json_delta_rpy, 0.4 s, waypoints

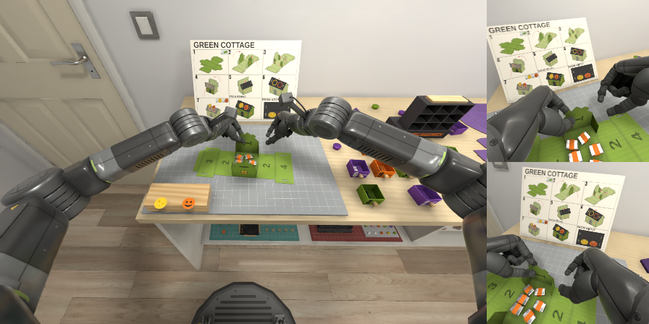R 560 -84 90, 5 52 -85, 100 -9 0, 10, tips 15 29 125, 15 65 125, 6 43 74, -10 40 66, -22 40 59. L 569 4 77, 9 -54 -84, -99 4 -13, 0, tips 16 -40 124, 17 -51 126, 7 -45 63, -10 -43 56, -22 -41 51. Base. Head 0 45. Camera 109 0 492, 65 0 -76, 0 -100 0

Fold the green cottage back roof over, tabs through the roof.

{"right": {"position": {"x": -47.0, "y": 32.8, "z": 28.6}, "rotation": {"roll": -1.4, "pitch": 0.5, "yaw": -0.1}, "thumb": {"thumb_x": -0.2, "thumb_y": 0.0, "thumb_z": 0.0}, "index": {"index_x": 0.1, "index_y": 0.5, "index_z": -0.2}, "middle": {"middle_x": -0.1, "middle_y": 0.3, "middle_z": -0.3}, "ring": {"ring_x": 0.0, "ring_y": -0.1, "ring_z": 0.0}, "little": {"little_x": 0.1, "little_y": 0.0, "little_z": 0.1}}, "left": {"position": {"x": -0.4, "y": 0.1, "z": -4.3}, "rotation": {"roll": 0.2, "pitch": 0.3, "yaw": 0.0}, "thumb": {"thumb_x": 0.5, "thumb_y": -10.5, "thumb_z": -3.0}, "index": {"index_x": 2.1, "index_y": 10.1, "index_z": -4.0}, "middle": {"middle_x": 0.0, "middle_y": 0.7, "middle_z": -0.4}, "ring": {"ring_x": -0.1, "ring_y": -0.3, "ring_z": -0.2}, "little": {"little_x": 0.7, "little_y": 0.8, "little_z": 0.9}}, "base": {"forward": 0.0, "left": 0.1, "turn_left": 0.0}, "head": {"pan": 0.1, "tilt": 0.0}}
